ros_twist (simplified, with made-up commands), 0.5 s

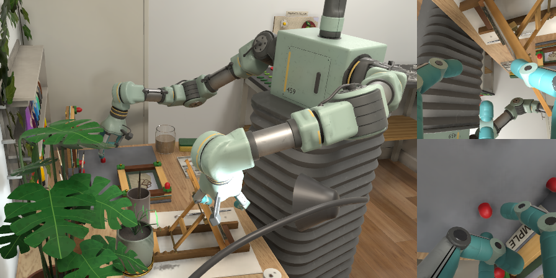R 516 -520 47, 29 -11 -95, 89 -33 31, 38, tips 0 28 102, 23 13 147, -23 13 147. L 506 155 235, -49 -45 -75, 87 -35 -36, 61, tips 0 39 147, 33 -19 146, -33 -19 146. Base. Camera 1058 807 763, -55 -72 -42, -81 58 6

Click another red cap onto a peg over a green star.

right_twist: {linear: {x: -0.001, y: 0.001, z: 0.003}, angular: {x: 0.00, y: 0.00, z: 0.00}}
right_gripper: {position: 0.038}
right_thumb: {thumb_x: 0.000, thumb_y: 0.000, thumb_z: 0.000}
right_index: {index_x: 0.000, index_y: 0.000, index_z: 0.000}
right_middle: {middle_x: 0.000, middle_y: 0.000, middle_z: 0.000}
left_twist: {linear: {x: 0.000, y: 0.000, z: 0.000}, angular: {x: 0.00, y: 0.00, z: 0.00}}
left_gripper: {position: 0.061}
left_thumb: {thumb_x: 0.000, thumb_y: 0.000, thumb_z: 0.000}
left_index: {index_x: 0.000, index_y: 0.000, index_z: 0.000}
left_middle: {middle_x: 0.000, middle_y: 0.000, middle_z: 0.000}
cmd_vel: {linear: {x: 0.000, y: 0.000}, angular: {z: 0.000}}
